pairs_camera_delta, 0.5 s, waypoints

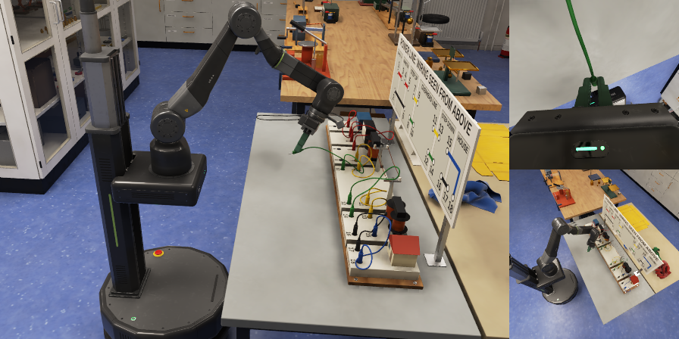R 153 -75 1678, -45 84 30, -24 21 -95, 11. Base. Camera 854, 2 -87 -49

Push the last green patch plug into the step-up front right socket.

position x=+51 y=-44 z=-1 rotation rx=-16.5 ry=+12.2 rz=-27.5 grip=-10 | base forward=+0 left=+0 turn_left=+0.0
